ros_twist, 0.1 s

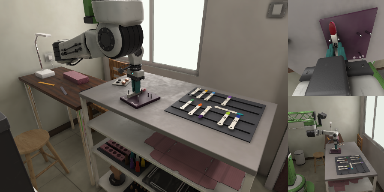R 648 216 892, 0 1 -100, -19 -98 -1, 15. Base. Camera -81 -412 1321, 71 56 -44, 61 -79 -1

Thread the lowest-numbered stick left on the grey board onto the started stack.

twist: {linear: {x: 0.000, y: 0.000, z: 0.000}, angular: {x: 0.00, y: 0.00, z: 0.00}}
gripper: {position: 0.030}
cmd_vel: {linear: {x: 0.000, y: 0.000}, angular: {z: 0.00}}
